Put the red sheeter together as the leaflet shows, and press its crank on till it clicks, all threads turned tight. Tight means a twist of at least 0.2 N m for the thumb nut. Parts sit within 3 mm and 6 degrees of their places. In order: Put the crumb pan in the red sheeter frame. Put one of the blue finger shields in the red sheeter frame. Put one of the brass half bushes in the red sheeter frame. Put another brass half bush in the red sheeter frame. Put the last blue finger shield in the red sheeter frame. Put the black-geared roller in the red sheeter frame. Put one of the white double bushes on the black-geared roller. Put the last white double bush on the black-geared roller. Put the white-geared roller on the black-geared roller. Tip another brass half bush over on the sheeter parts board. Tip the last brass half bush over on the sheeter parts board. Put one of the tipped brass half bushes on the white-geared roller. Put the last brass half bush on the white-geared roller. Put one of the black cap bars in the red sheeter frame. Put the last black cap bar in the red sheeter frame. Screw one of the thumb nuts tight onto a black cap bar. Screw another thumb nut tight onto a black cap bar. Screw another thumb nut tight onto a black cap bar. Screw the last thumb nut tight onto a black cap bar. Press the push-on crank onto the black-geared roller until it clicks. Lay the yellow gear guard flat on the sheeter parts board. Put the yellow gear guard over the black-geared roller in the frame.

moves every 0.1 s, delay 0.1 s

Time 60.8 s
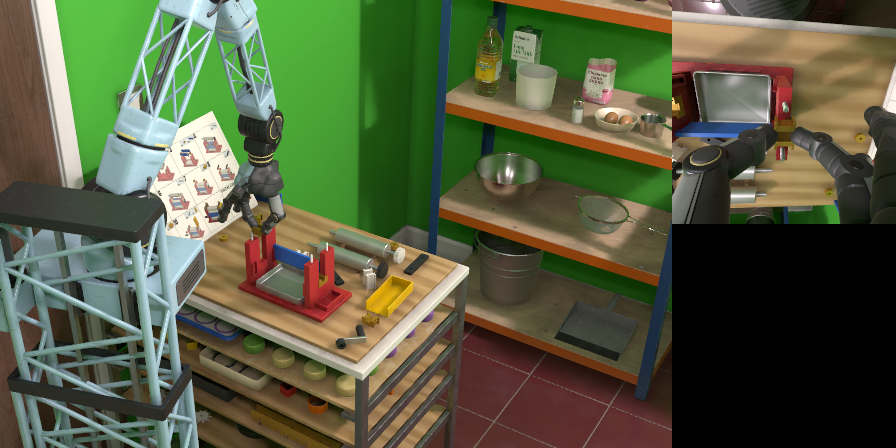C530 R448790743494600504417493556014t500481676i530595677m500518678r470596676e434618691

R499504500
R500504500
hold
hold
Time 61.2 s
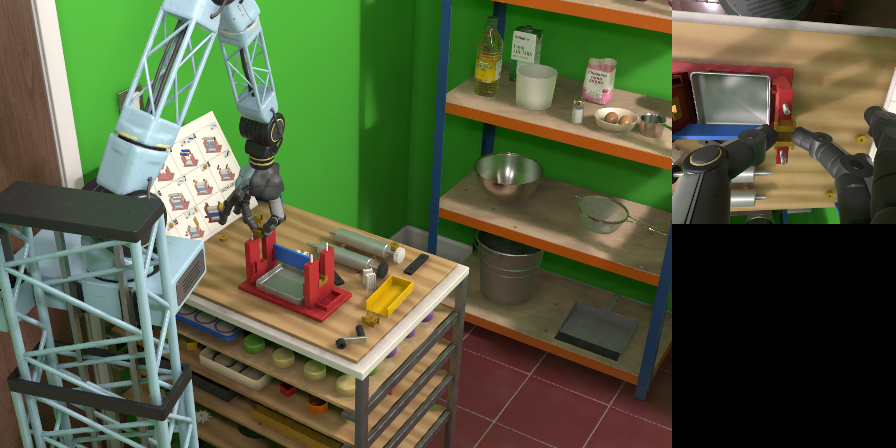C530 R448791743494600504417492556014t500481676i530595677m500518678r470596676e435619692

hold
R500505500
R500510500
R500516500
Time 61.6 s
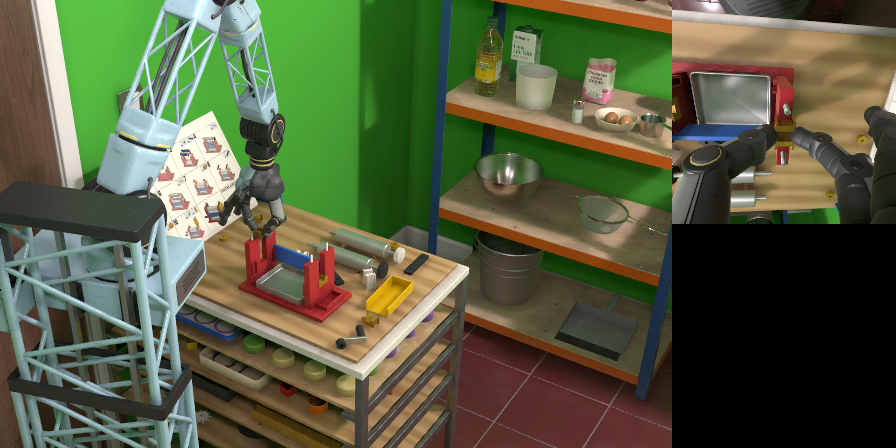C530 R448792743494600504417492556014t500481676i530595677m500518678r470596676e436619692

R500519500
R500522500
R500523500
R500522500
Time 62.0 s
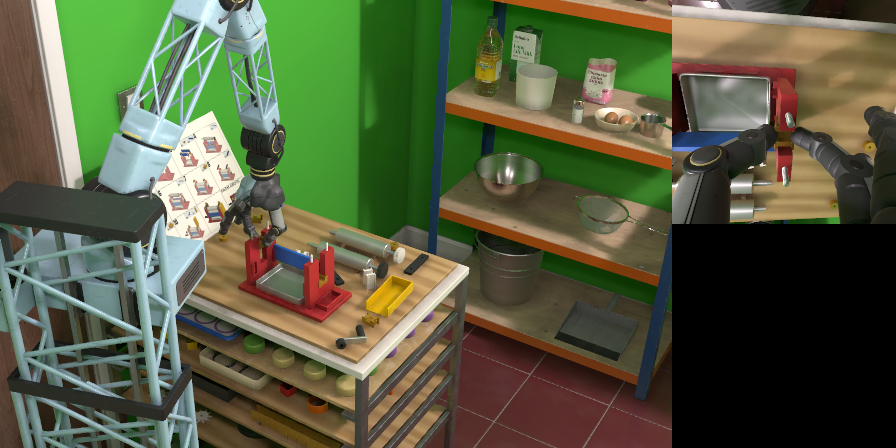C530 R448800744493600504417492556014t500481676i530595677m500518678r470596676e440624698

R500521499
R500518500
R500514500
R500507500
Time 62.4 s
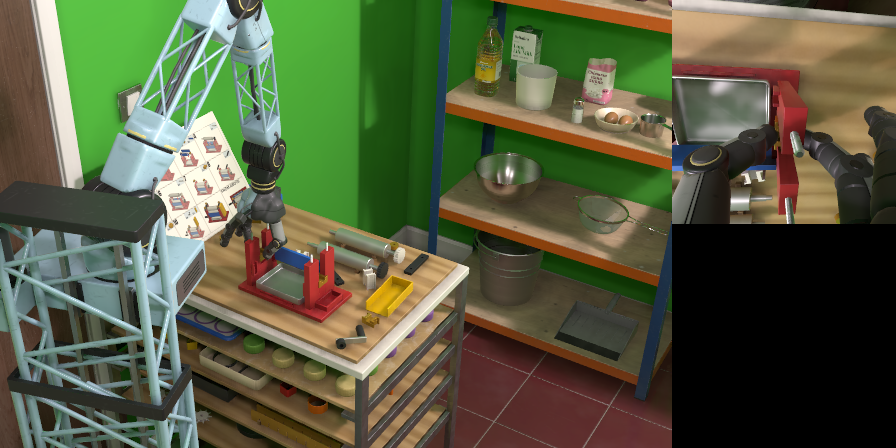C530 R448809743493600504417492556014t500481676i530595677m500518678r470596676e443630704

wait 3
Rt500506497m500490496r500499500
Rt500502499m500496499
Rt500499500m500501500r500501500
Rr500501500
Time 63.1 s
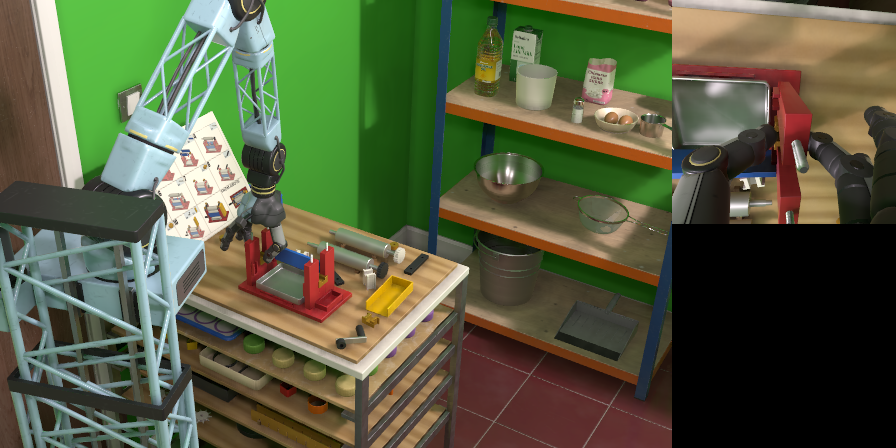C530 R448810744494600504417492556015t500480676i530595677m500519678r470595676e444631706

Rt500499500m500501500
Rt500499500
Rt500497500m500502500
Rt500492500i500510495m500507499r500509495
Ri500517490m500508499r500517490
Ri500521487m500505500r500520487
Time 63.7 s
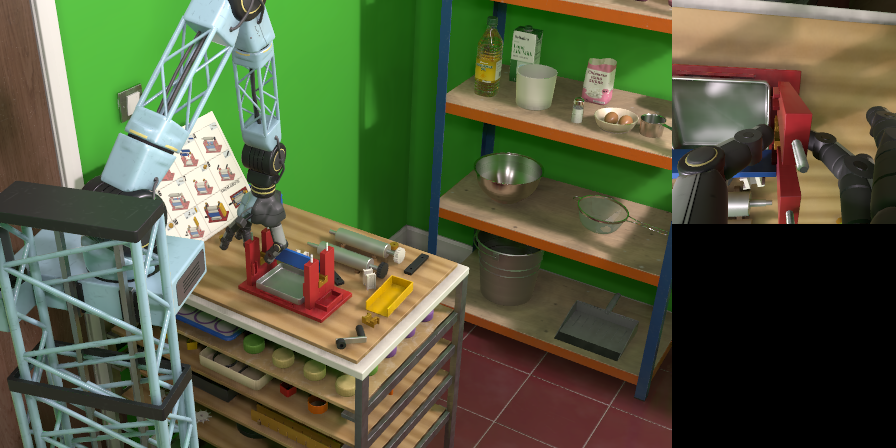C530 R448810744494600504417492556025t500475676i530600674m500524678r470600674e444631706

Ri500518487r500516489
Ri500512490r500513490
Ri500507493m500499500
Ri500505496r500505496
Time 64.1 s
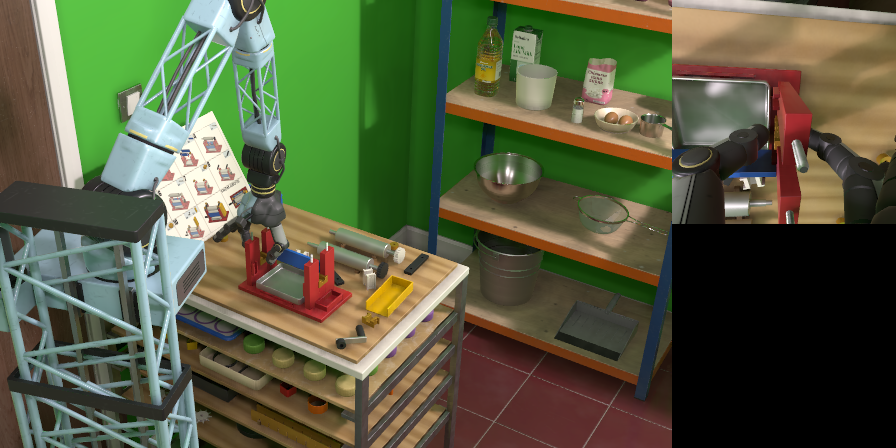C530 R448810744494600504417492556033t500471676i530620660m500527678r470621660e444631706

hold
Rr500501499
hold
hold
R500488500
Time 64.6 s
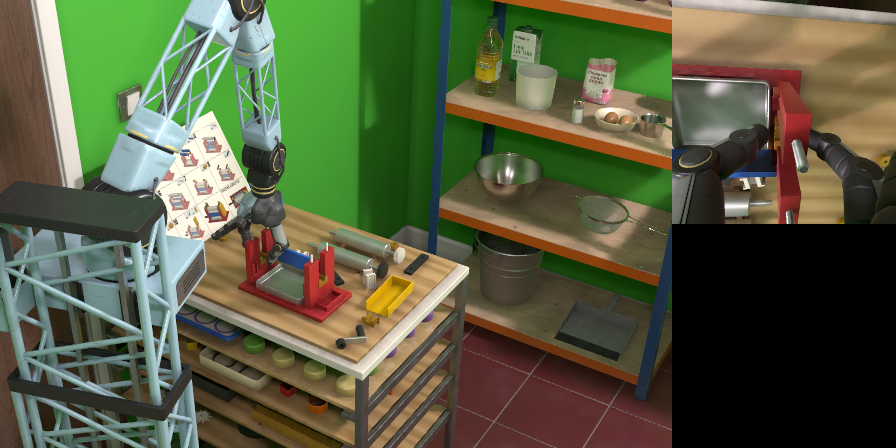C530 R448810743494600504417492556032t500471676i530625657m500527678r470624658e444631706

R500476500
R500464500
R500461499
R501462500
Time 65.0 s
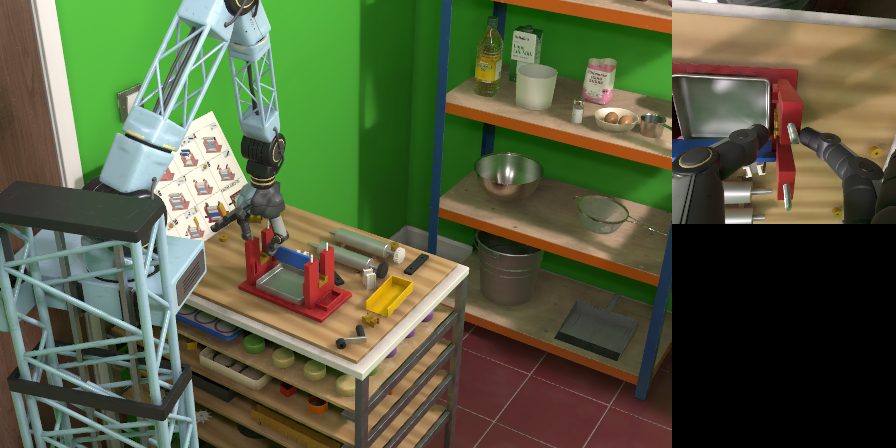C530 R448802743494600504417492556032t500471676i530624657m500527678r470624657e441625700

R500469500
R500482501
R500493501
hold
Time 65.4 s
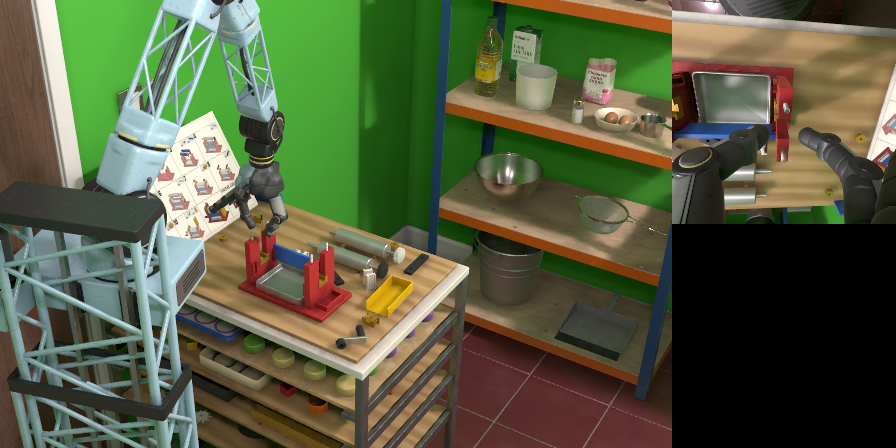C530 R448790743494600504417492556032t500471676i530624657m500527678r470624657e435618690

hold
hold
Rt500497501i500499501m500503501r500499501
Rt500482505i500491507m500518504r500491507
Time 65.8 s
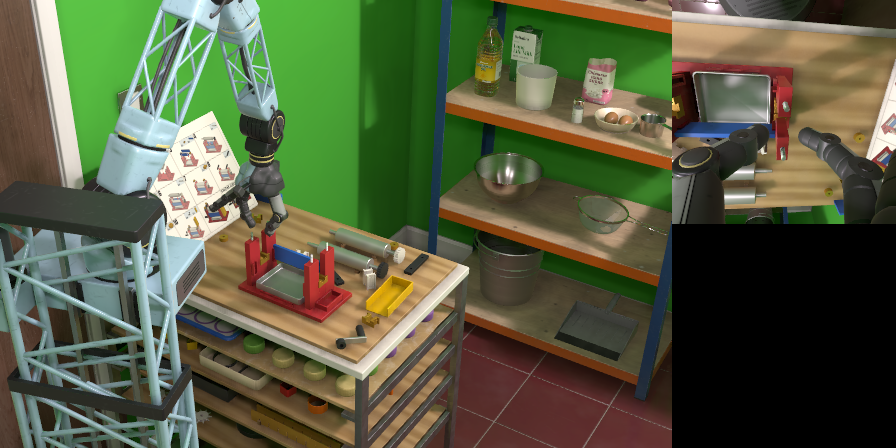C530 R448789743494600504417492556032t500471676i530624657m500527678r470624657e435618690

Rt500459506i500483513m500535505r500479515
Rt500443500i500473517m500552501r500472518
Rt500452495i500476513m500547495r500475514
Rt500469493i500482509m500530494
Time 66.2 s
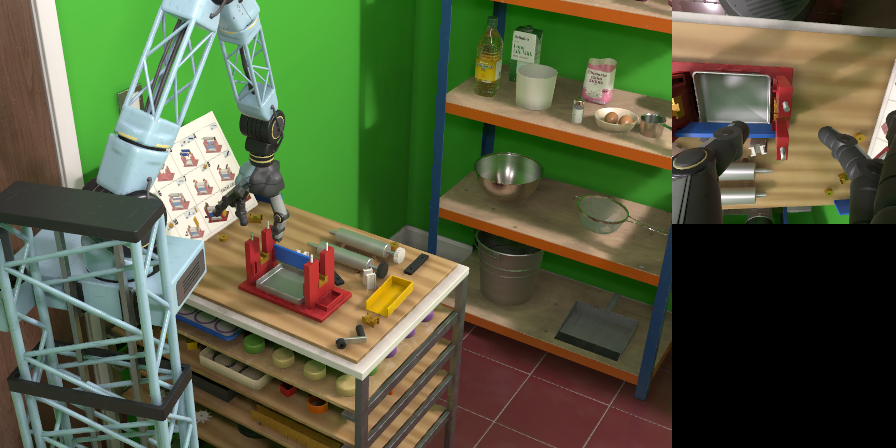C530 R448790744494600504417492556099t500438683i530609669m500560684r470606670e435618690

hold
hold
Rt500498499
R500499507500503500500t500502499i500496500m500497500r500496500
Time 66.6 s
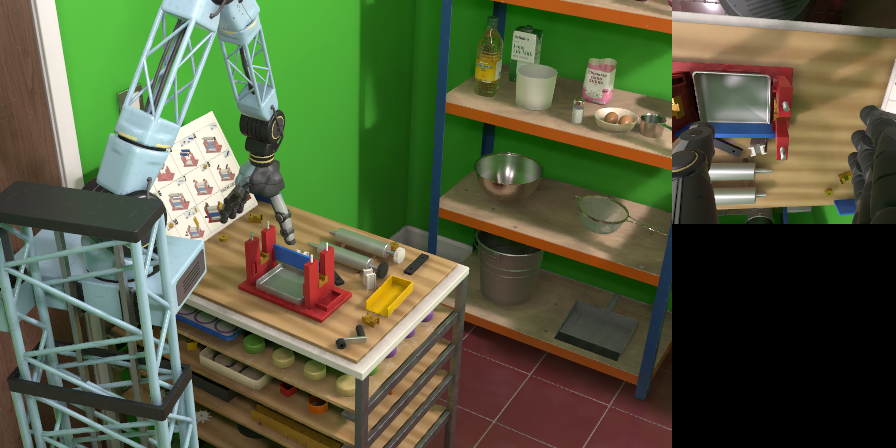C530 R448790744494600504417492556152t500409676i530591678m500589678r470591678e435618690

R500497519500508500500t500506500i500493500m500493500r500492500
R499494535500514501500t500509500i500490500m500490500r500490500
R498491548499520501500t500510500i500490500m500490500r500490500
R498490556499524501500t500510500i500490500m500490500r500490500
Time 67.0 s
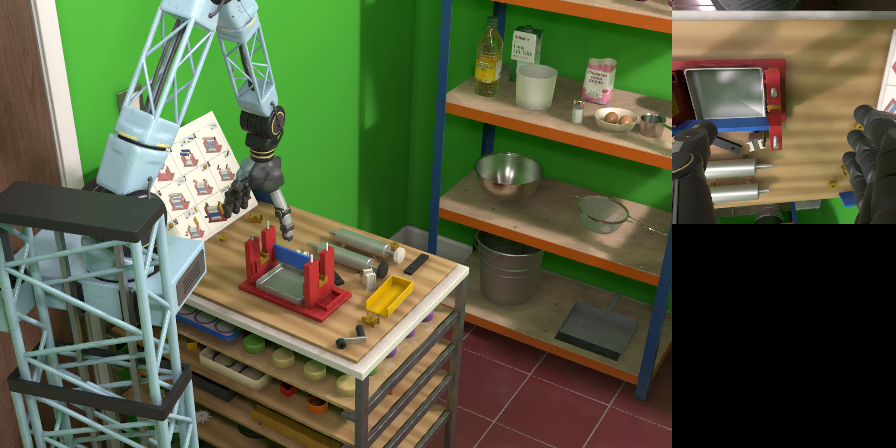C530 R448788751494600505423492564145t500414676i530583679m500582679r470583678e434619693

R498489561499525501500t500508500i500490500m500490500r500490500e481510531
R499490563500526501500t500507499i500490499m500490499r500489499
R498491564500527501500t500506500i500490500m500489500r500489500
R498493564500527500500t500507500i500490500m500489500r500489500
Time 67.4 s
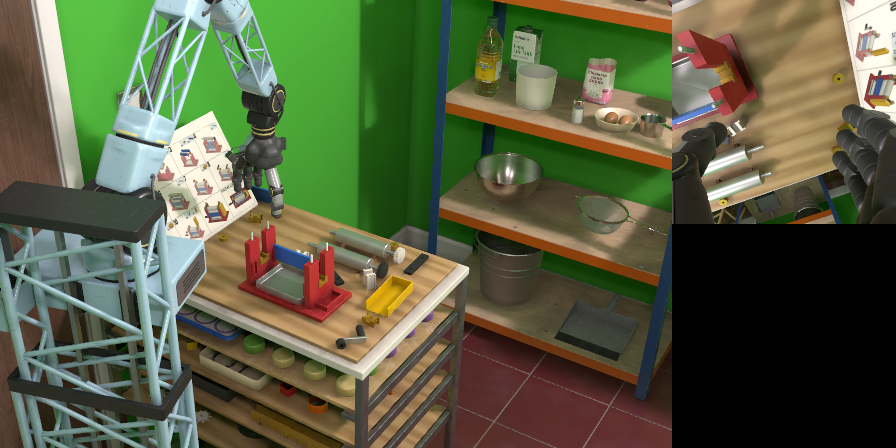C530 R447784774493600505450492586122t500424677i530570678m500570678r470570678e427623705

R497496564500526501500t500508499i500489500m500489500r500489500
R497502563500526501500t500509499i500489500m500489500r500489500
R499509561501525501500t500509500i500489500m500489500r500488500
R499519558501524501500t500509500i500489500m500488500r500488500
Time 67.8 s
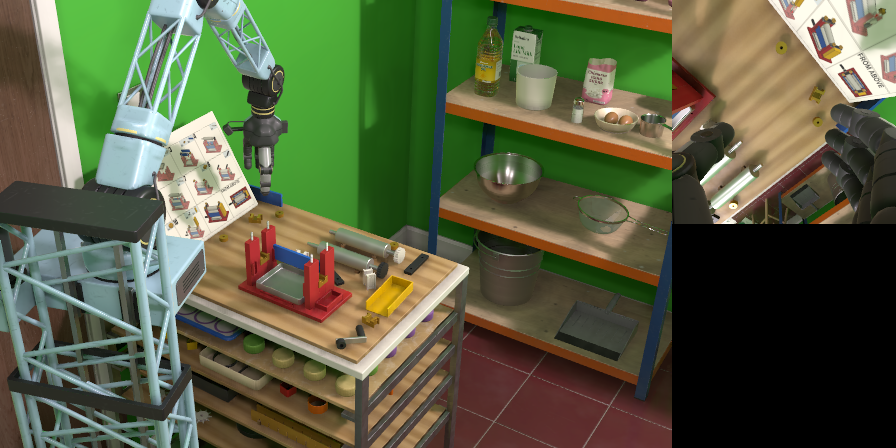C530 R446783800494600506486493599100t500433676i530557678m500556678r470557678e421631719

R499528554501522501500t500510500i500489500m500488500r500488500
R500536550501521501500t500510500i500488500m500488500r500488500
R500541549501521501500t500510500i500488500m500488500r500489500
R499542547501520501500t500510500i500488500m500488500r500488500
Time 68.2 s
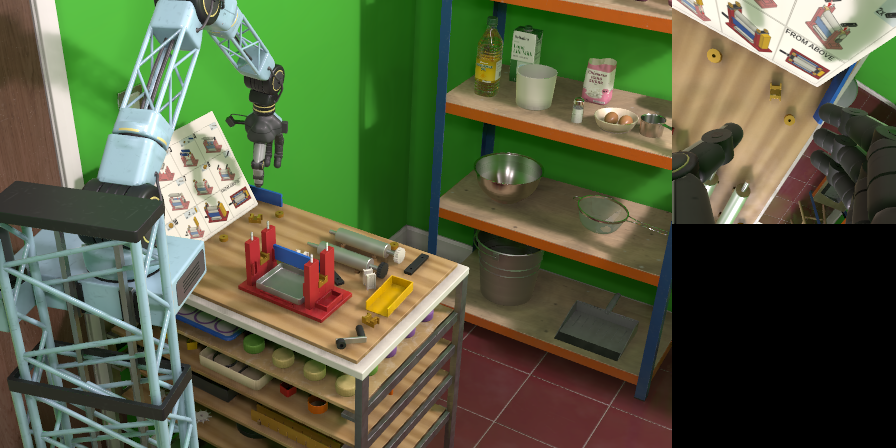C530 R445792823495600508518493598076t500443676i530544678m500542678r470543678e417647736

R500542545501519501500t500511500i500488500m500488500r500488500
R500537540501517500500t500511500i500488500m500488500r500488500
R501530532501514500500t500512500i500488500m500494500r500489500
R500519521502509500500t500512500i500494500m500495500r500495500
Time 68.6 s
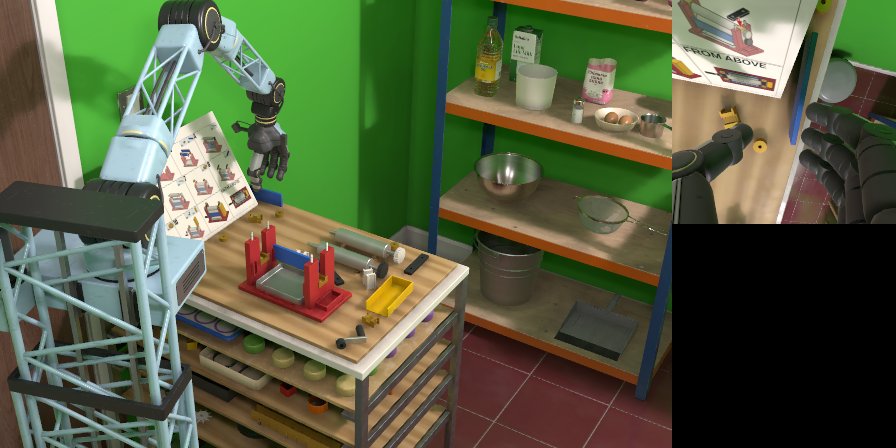C530 R444809841495600508543495590050t500454676i530530678m500528678r470529678e415668750

R501509509t500512500i500495500m500496500r500496500
R501502501501501500500t500512500
Ri500499500m500499500r500499500
Rt500506498i500495499m500495499r500496499
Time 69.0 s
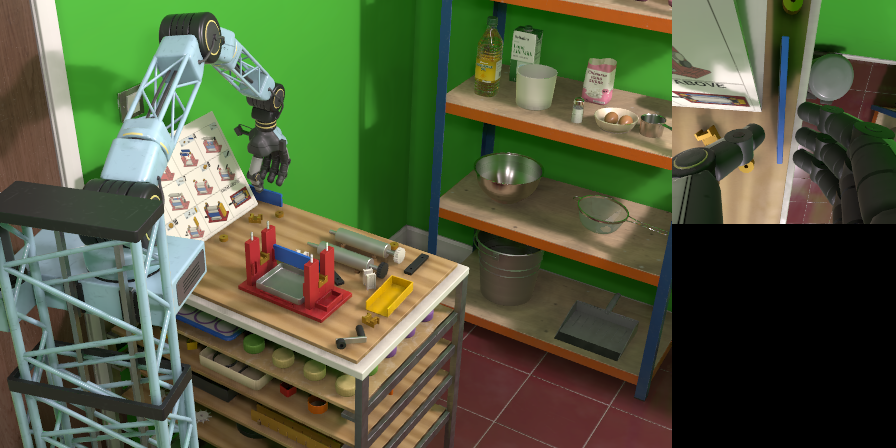C530 R444814846496599510551494586032t500468676i530522678m500523678r470522678e414675754

R501500500t500501500i500499500m500499500r500499500
Rt500504500
R500504500t500505499i500499499m500498499r500498499
R499513500t500513496i500494498m500494498r500494498
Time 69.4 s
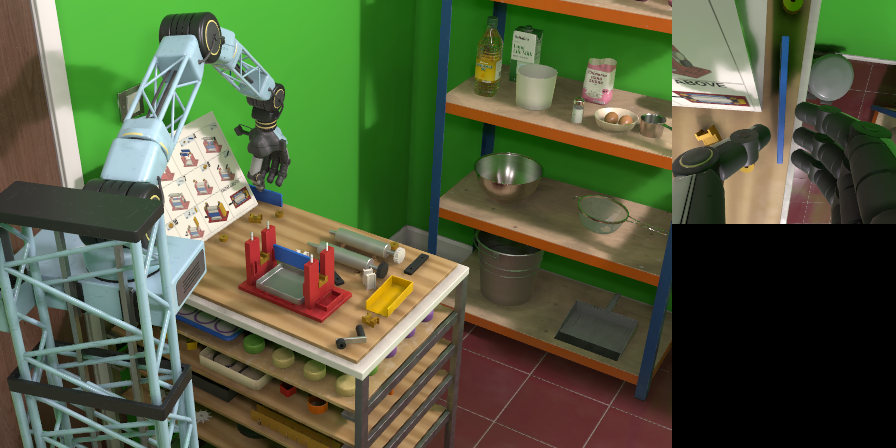C530 R444814846496599510551494586024t500473676i530520678m500521678r470520678e414675754

R498519499t500501500i500501500m500501500r500501500
R499519499t500499501r500503501
R500512500t500496502
hold
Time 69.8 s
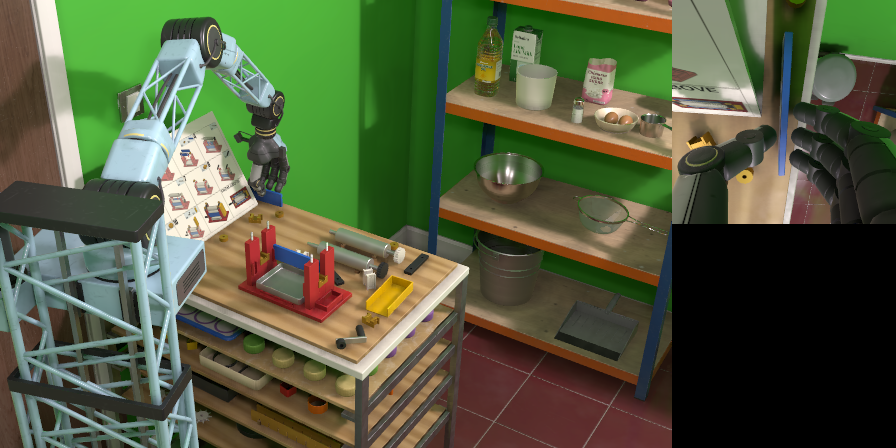C530 R443820846496599509551494586018t500479675i530519678m500519677r470519677e414678755

R500501500
hold
hold
Rt500501500i500499500m500499500r500499500
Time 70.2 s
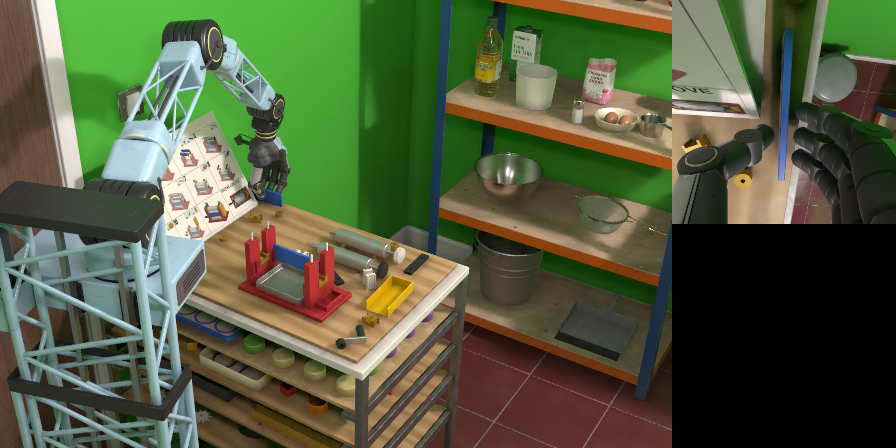C530 R444821846496599510551494586021t500477676i530521678m500521678r470521678e415679756

R500500499t500504500i500495500m500496500r500496500
hold
Rt500504500i500495500m500496500r500496500
Rt500504500i500495500m500495500r500496500
Rt500504500i500495500r500496500
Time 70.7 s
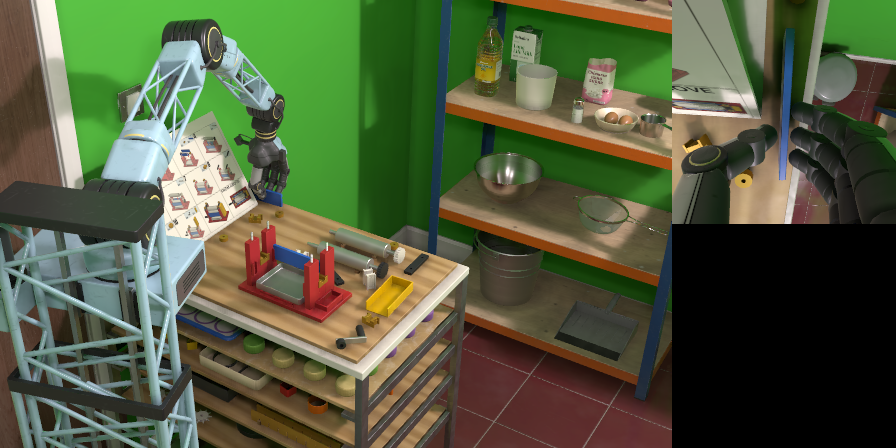C530 R444821846496599510551494586013t500481675i530516678m500517678r470517678e415679755

Rt500504500i500495500m500495500r500496500
Rt500504500i500495500m500495500r500496500
Rt500499500i500499500m500495500r500495500
Rt500501500i500499500m500499500r500499500
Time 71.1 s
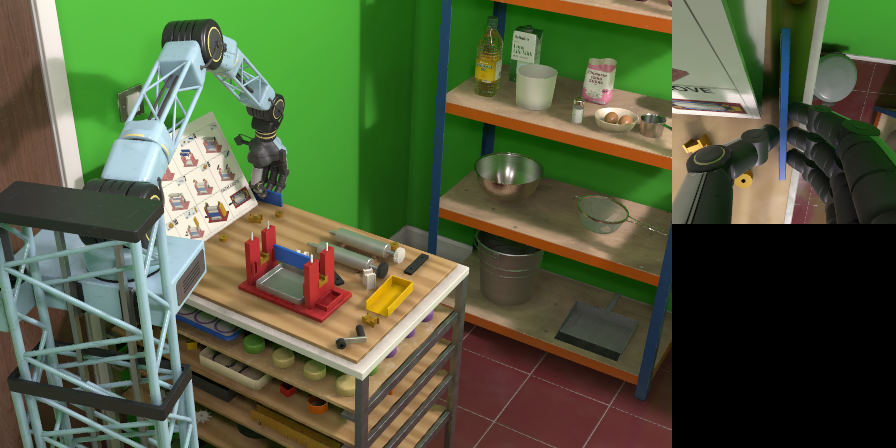C530 R444821846496599510551494586005t500484676i530511679m500512678r470513678e415679755

Rt500506498i500497499m500498499r500498499
Rt500512495i500495497m500497498r500497498
Rt500512495i500494497m500495498r500496498
Ri500493498m500494498r500495498
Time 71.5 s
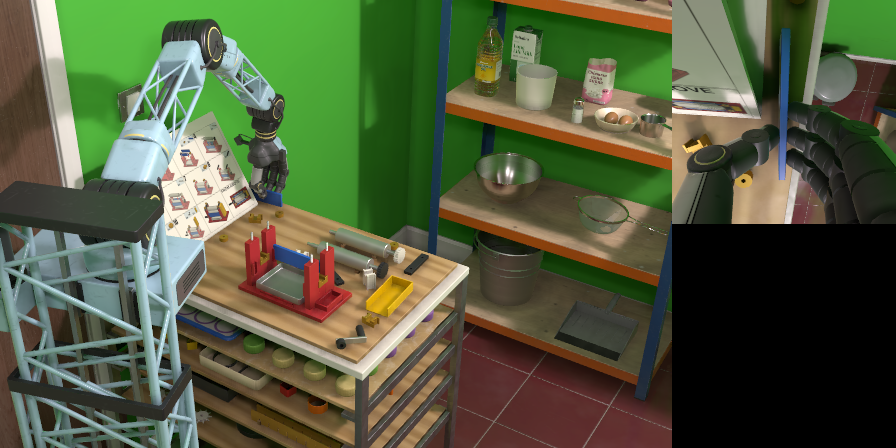C530 R443821846496599510551494586004t500485675i530511678m500512678r470512678e415679755

Rt500511496i500493498r500494498
hold
hold
hold
R500492500
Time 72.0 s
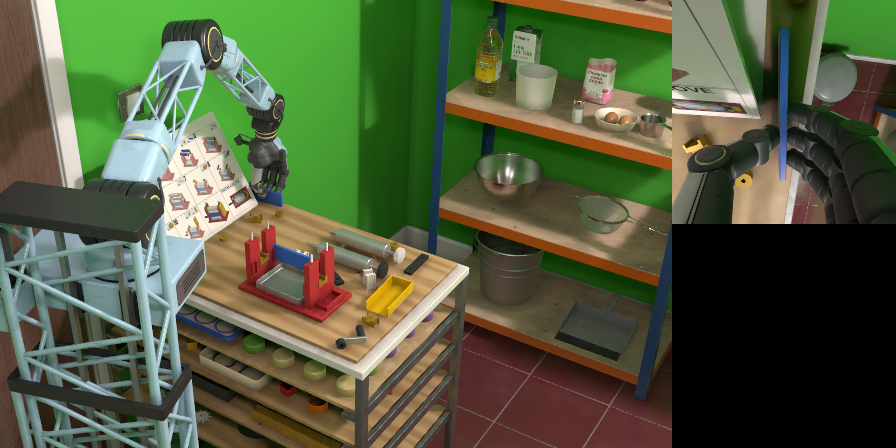C530 R444821846496599510551494586003t500485676i530510678m500511678r470512678e415679755

R500483500
R500468500
R500457499
R500444500e491467486
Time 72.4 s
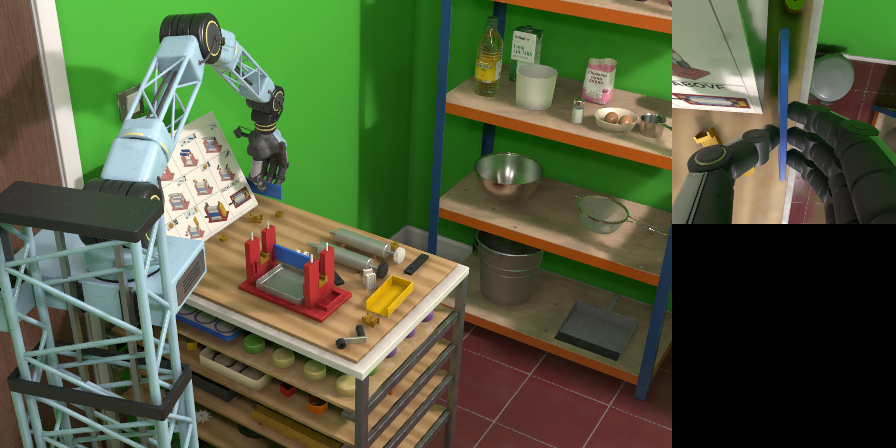C530 R444813846496599510551494586003t500485676i530510678m500511678r470512678e414675754

R500437500e490466485
R499431500
R500431499
R502436493
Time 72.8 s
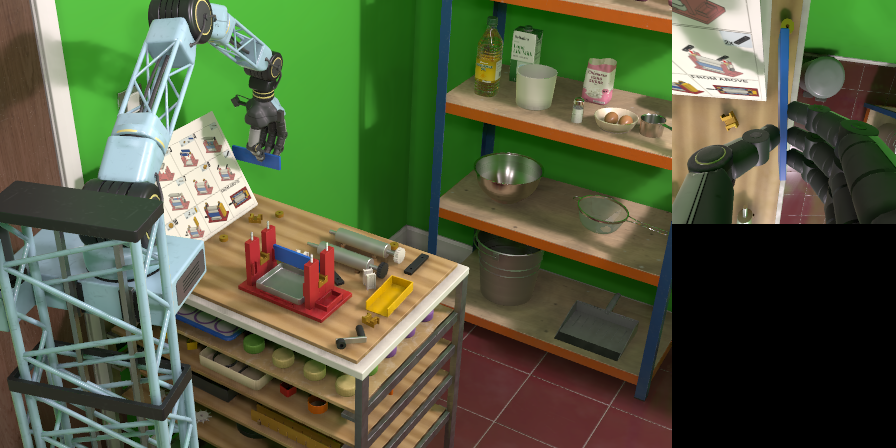C530 R443787846496599510551493586003t500485676i530510678m500511678r470512678e411661747

R503446485
R505462470499499501500
R508476455499497501500
R510489442499496500500
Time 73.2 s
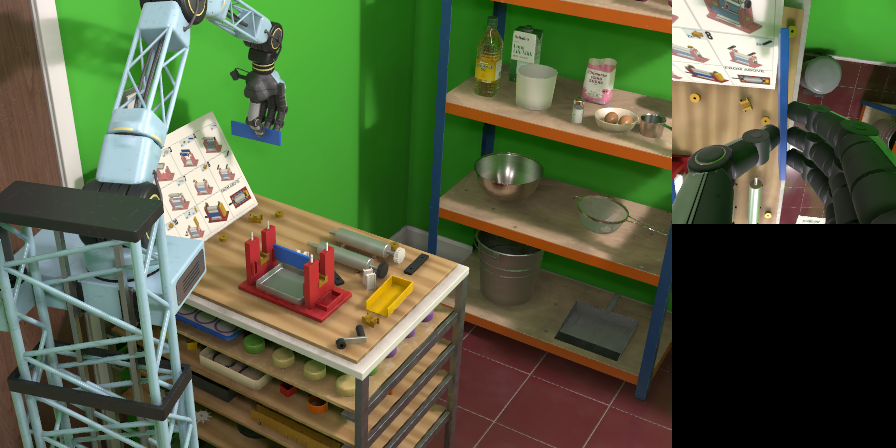C530 R445768838495599510550494586003t500485676i530510678m500511678r470512678e409647738

R511496435500496500500
R510499432500496500500
R512500431499495500500
R512500431499495500500
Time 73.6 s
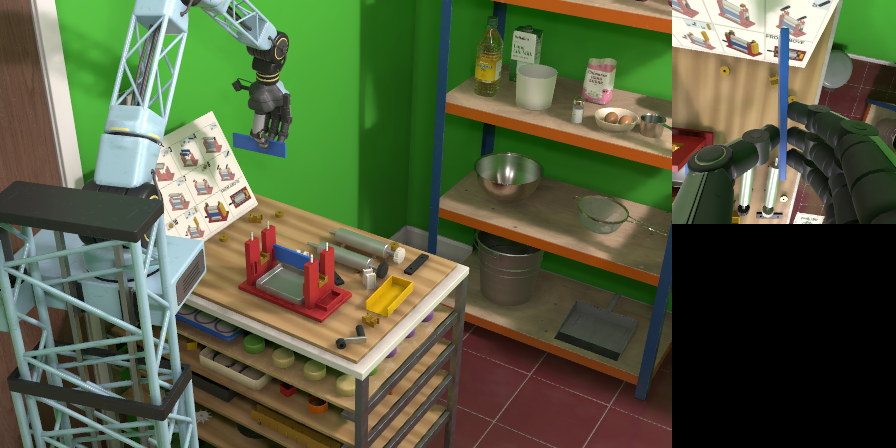C530 R449766812495599511545493589003t500485676i530510678m500511678r470512678e412631722

R513500431499496500500
R513499431499496500500
R512499431498496501500e503479464
R512500431498496501500e502481465
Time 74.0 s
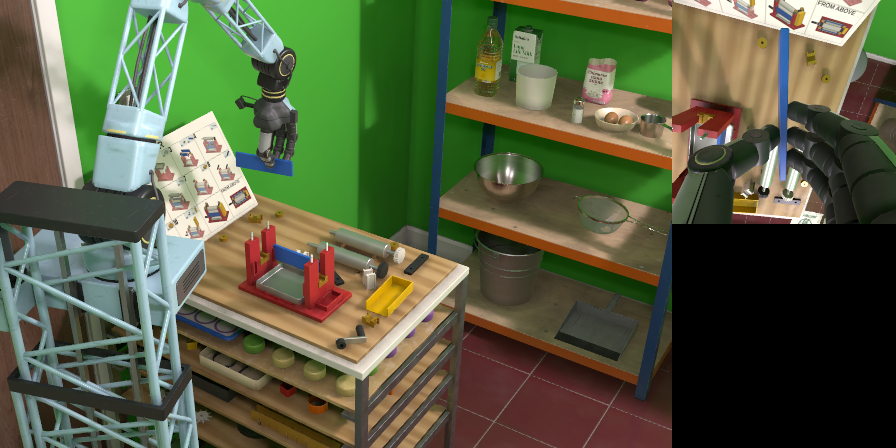C530 R455766784495599510539493592003t500485676i530510678m500511678r470512678e414620706

R512500431499496500500
R512500431499496500500
R512500431499496500500
R512500432499496500500
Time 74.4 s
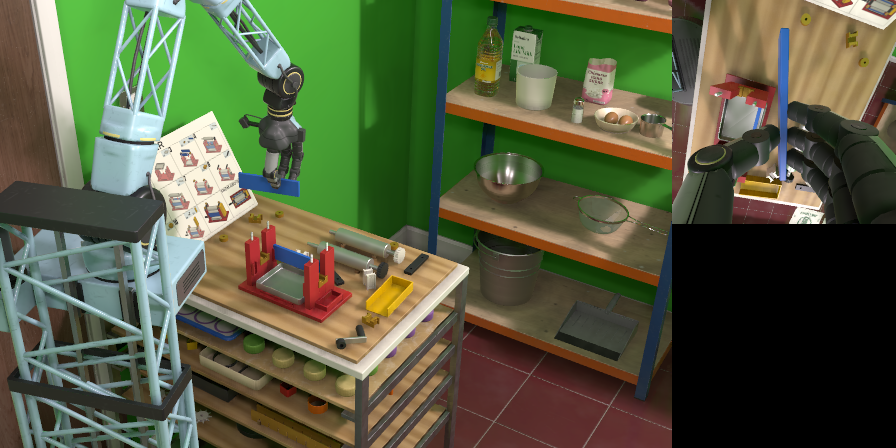C530 R460766756494599509534493594003t500485676i530510678m500511678r470512678e416612691

R512501433499495500500
R511505437499496500500
R510511444499497500500
R507524458499497500500
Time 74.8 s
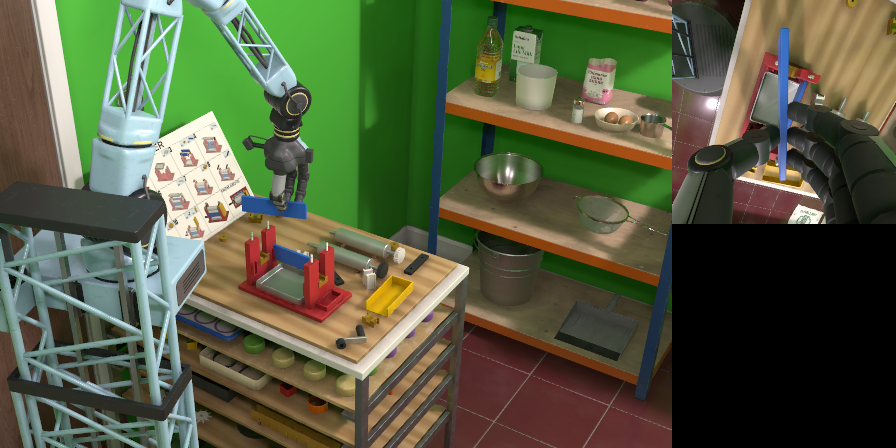C530 R465767730494599509528493596003t500485676i530510678m500511678r470512678e417607677

R505536472
R503541487
R502536496
R500522499
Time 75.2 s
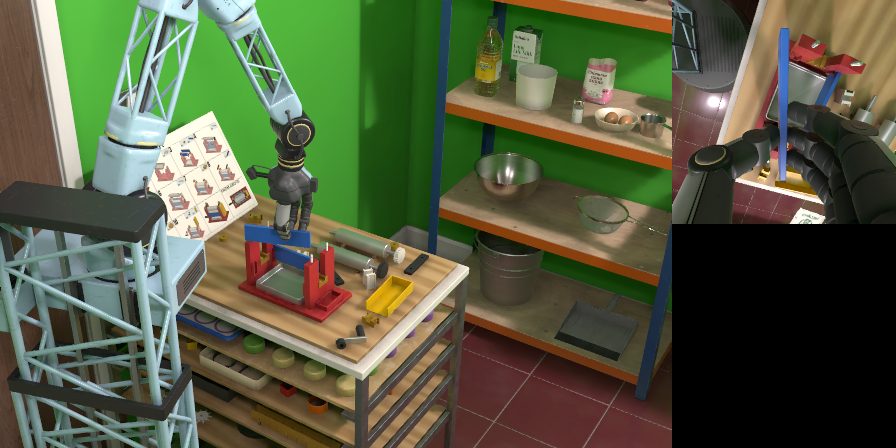C530 R467781720493599508526494596003t500485676i530510678m500511678r470512678e425610679

hold
hold
R499499501
hold
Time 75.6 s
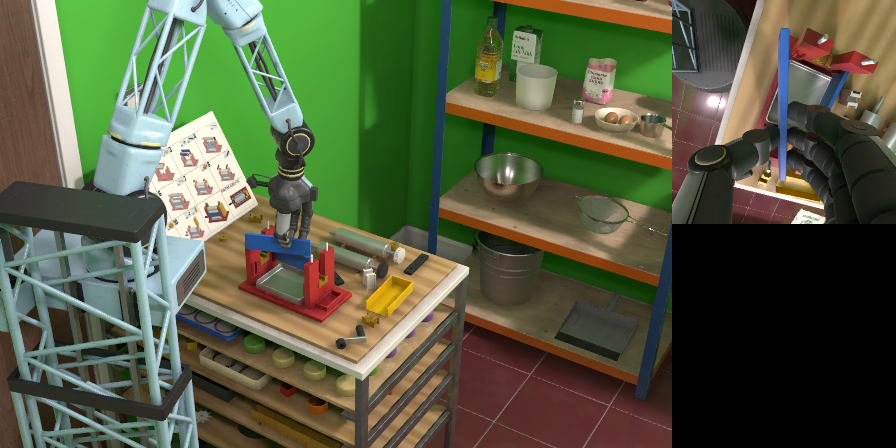C530 R467785720494599508526494596003t500485676i530510678m500511678r470512678e430613683

R500501501499501501500
R501503501496503503500
R502506501495503503500
R502510501497502502500i500494498m500493497
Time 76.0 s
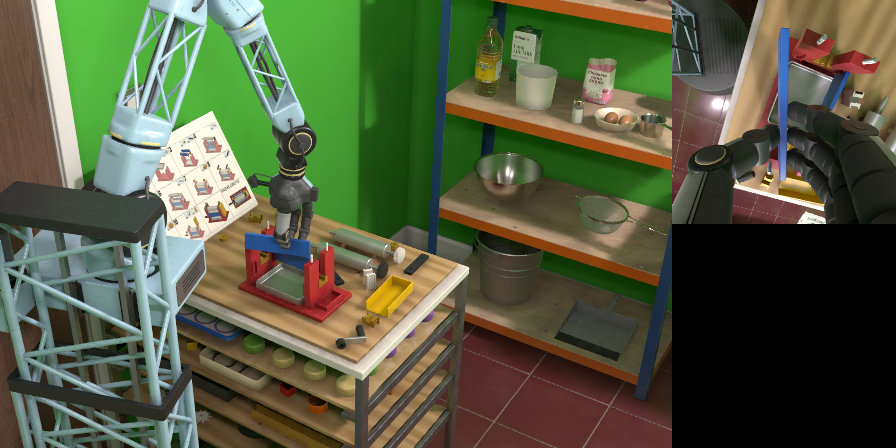C530 R467786720492600505529498596003t500485676i530510678m500511678r470512678e430613684

R502511501499503501500
R505512503500508500500
R504512504500512500500
R500512500500515500500
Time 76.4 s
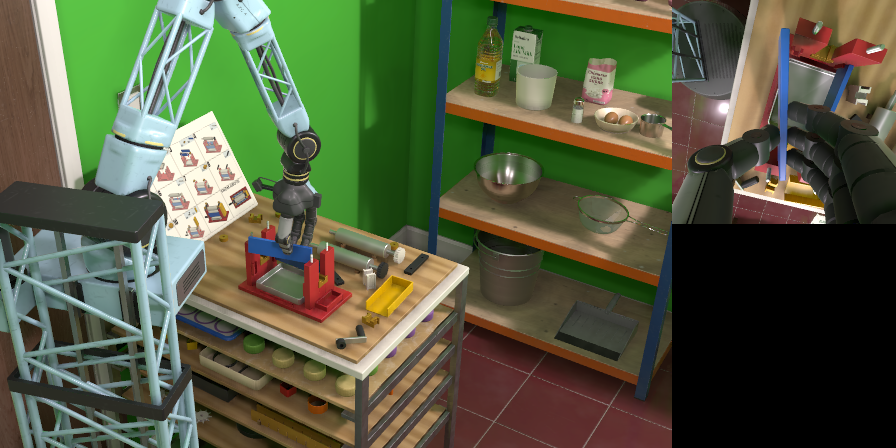C530 R468790721491599504536500593003t500485676i530511679m500511678r470512678e433617689

R497512494500517499500
R495511491500518499500
R496511495497514502500
R500509500492507506500
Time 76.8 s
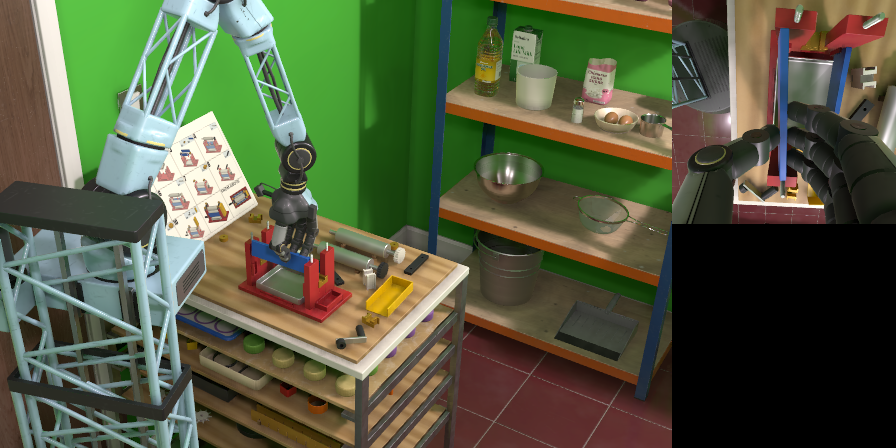C530 R467795719492600505556500583003t500485676i530510679m500511678r470512678e435619692

R504508505488502509500e495520541
R504508506486500510500e496524544
R504507505485499509500e499526541
R504506504486499509500e503526535
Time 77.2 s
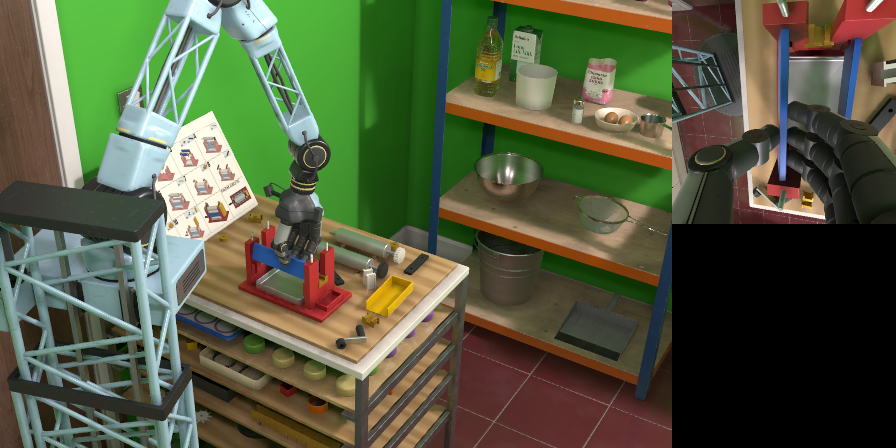C530 R468799721480598490558520579003t500485676i530511679m500511678r470512678e435626705

R503505504490500507500e503521525
R502503503495500503500e502512513
hold
hold
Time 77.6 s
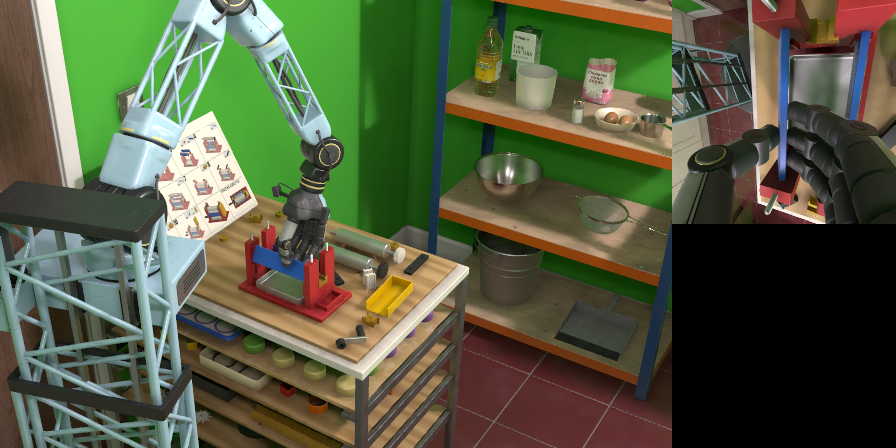C530 R469800722473594478556534576003t500485676i530511679m500511678r470512678e435634715

R500500500500500500500
hold
R501500499502500501500
R501500498503500502500
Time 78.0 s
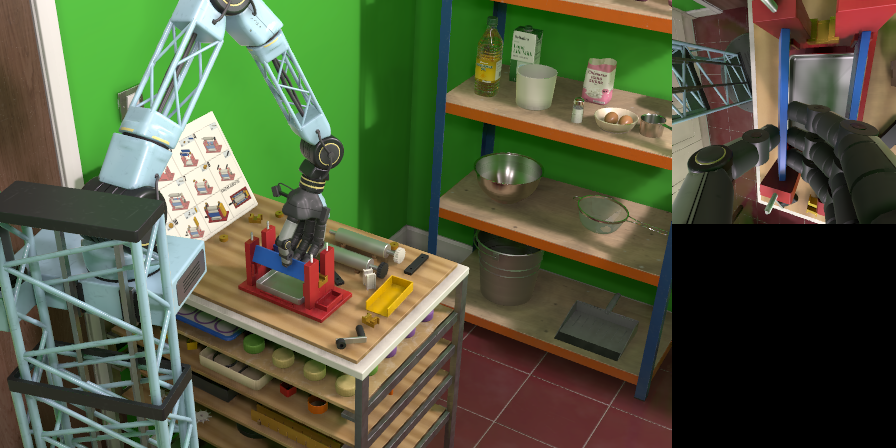C530 R469800722473594478556534576003t500485676i530511679m500511678r470512678e435634716

hold
R501500499501500501500
hold
R501500499
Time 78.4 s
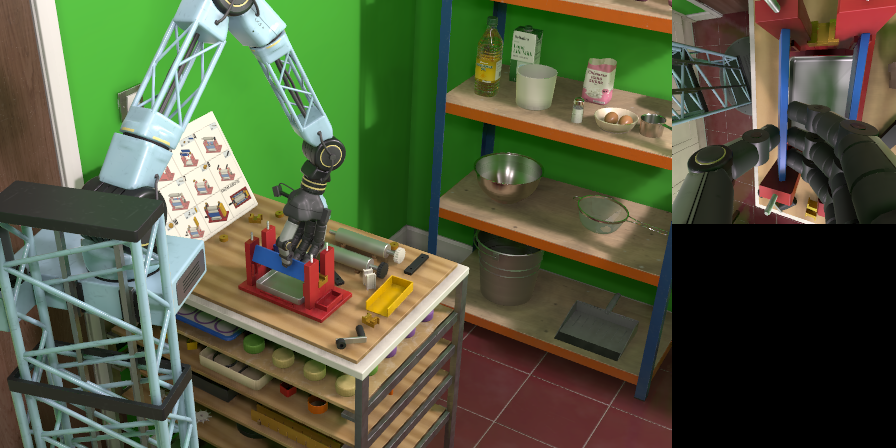C530 R469800722472594480555533577003t500485676i530511679m500511678r470512678e437633714

hold
hold
R502500498500501500500
hold
hold
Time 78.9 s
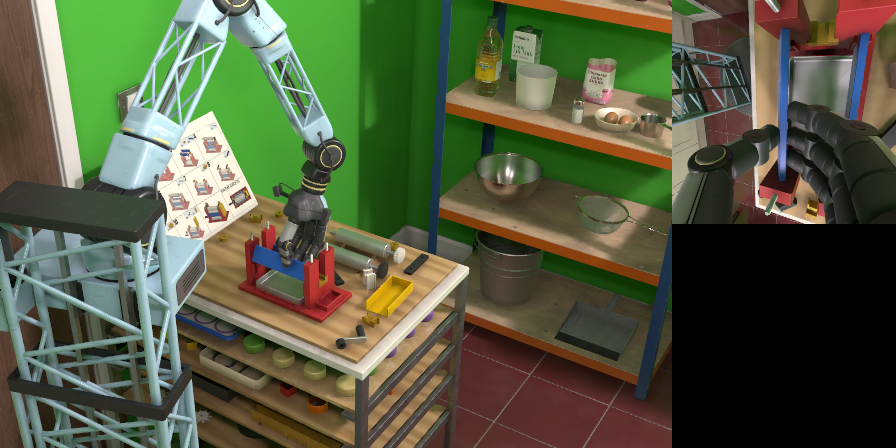C530 R469800721472594481556533577003t500485676i530511679m500511678r470512678e438633714

R502503498
R502505498499500501500
R502505498
R502505499
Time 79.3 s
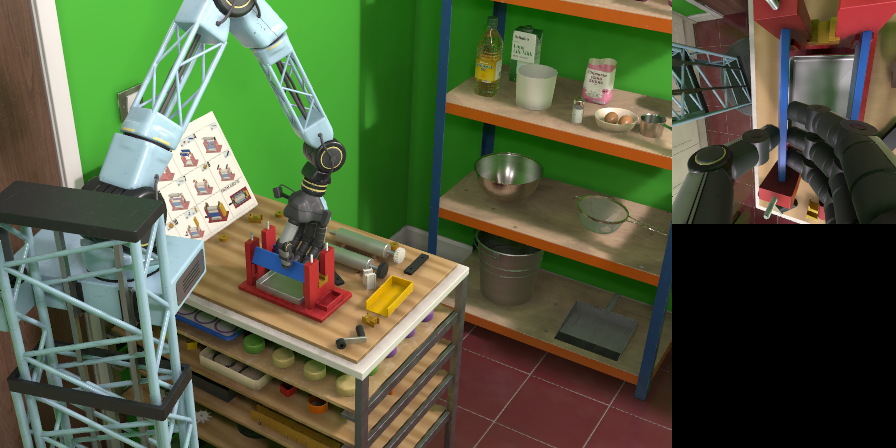C530 R469801721471594480555534576003t500485676i530511679m500511678r470512678e438634714

R503503501
R504503502
R504503501502500498500
R501502497505500496500
